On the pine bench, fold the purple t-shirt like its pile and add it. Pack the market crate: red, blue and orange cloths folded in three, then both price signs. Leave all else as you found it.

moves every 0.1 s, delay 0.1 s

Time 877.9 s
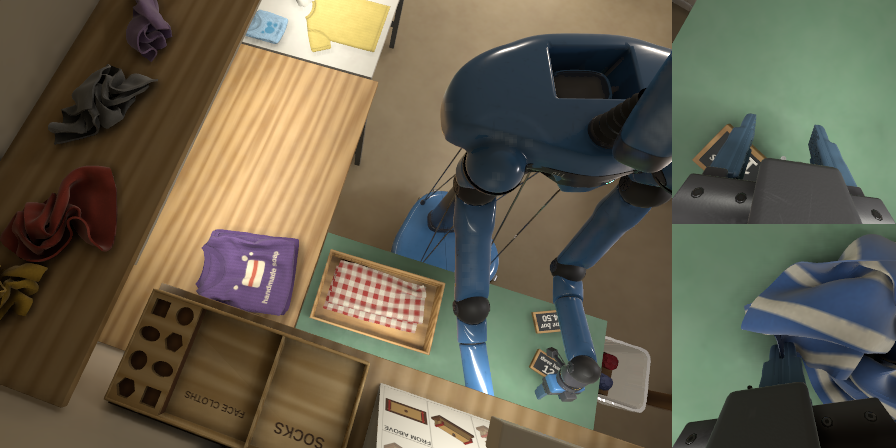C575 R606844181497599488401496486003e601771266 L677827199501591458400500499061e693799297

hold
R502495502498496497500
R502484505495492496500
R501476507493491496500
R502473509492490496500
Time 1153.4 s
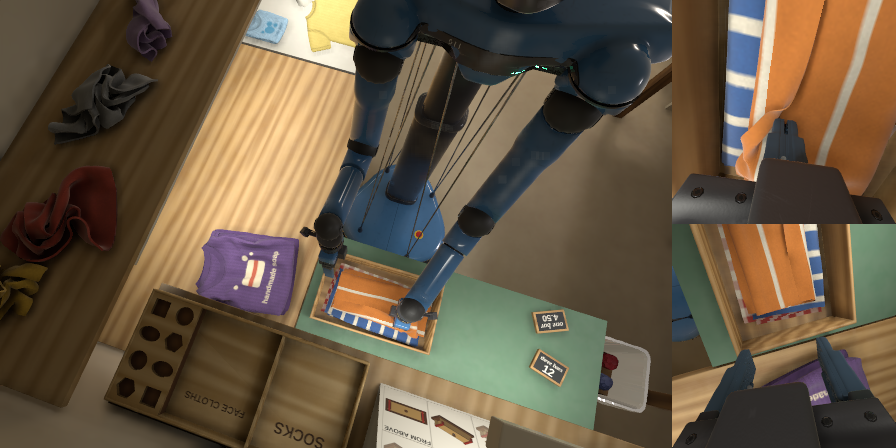C575 R502796301506596471468474409070e525762390 L558839259497600491529510595002e601746323

L493496491498500501500
L492496490497500501500
L493496491497500501500
L493495491497500501500
L496497495
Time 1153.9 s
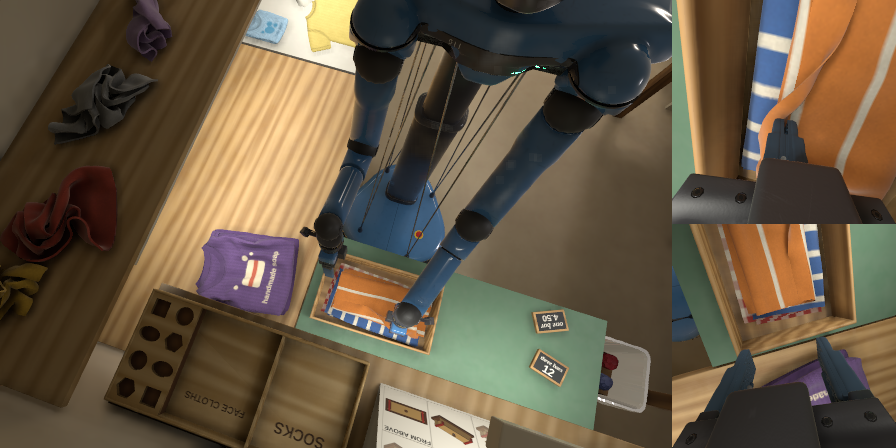C575 R502796301506596471468474409070e525762390 L554837254495599486528515595002e598743320

hold
hold
hold
hold
L495497496498500500500
L491494493496500501500
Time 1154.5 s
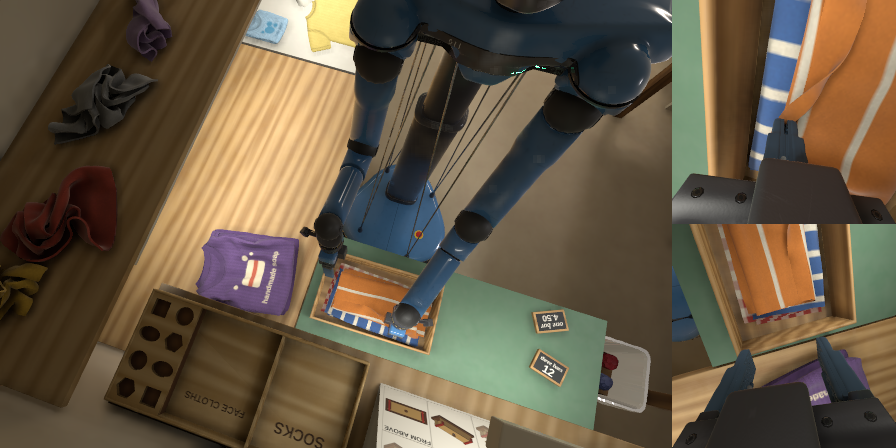C575 R502796301506596471468474409070e525762390 L553836252495599484528517594002e597742319

L491489497
L494486505
L494488512501500499500
L495495517502500499500
L495498520502500499500
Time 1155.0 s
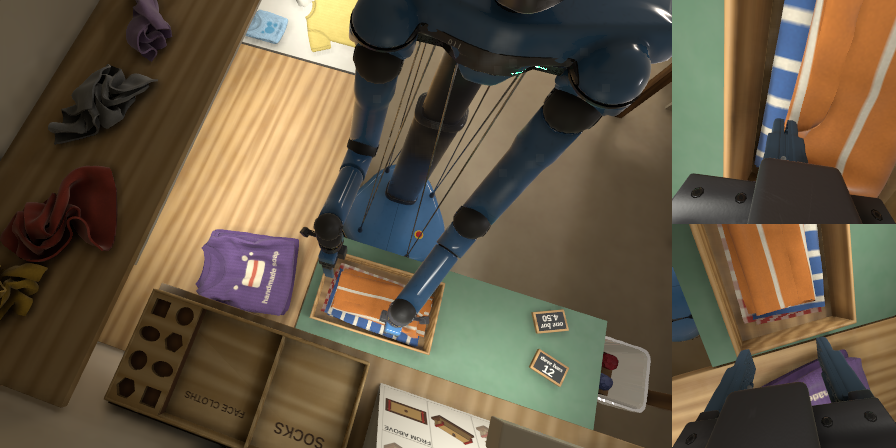C575 R502796301506596471468474409070e525762390 L549831255495598483528518594002e598745324

L495499523502500499500
L496499523502500500500
L496501522503500500500
L497504520503500500500
L496506519502500500500
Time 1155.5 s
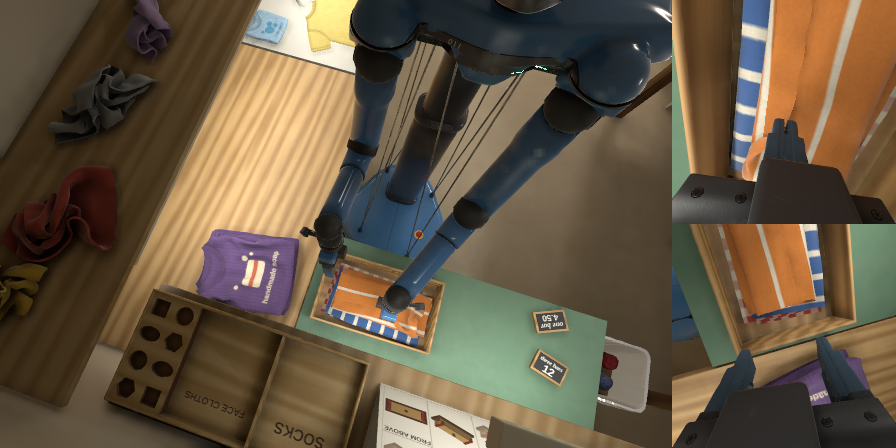C575 R502796301506596471468474409070e525762390 L546831267496599487528513595002e600750332

L497511519502500500500
L498512517503500500500
L499508510
L499502503
hold
